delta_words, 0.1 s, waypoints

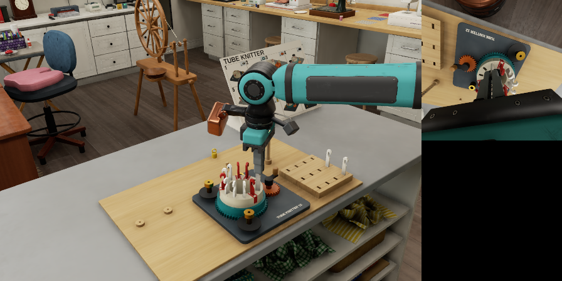R 97 522 840, 0 100 0, -41 0 -91, 4. Camera 674, -2 46 89, 100 5 0

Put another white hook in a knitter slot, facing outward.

R down 31 cw 1 close 4
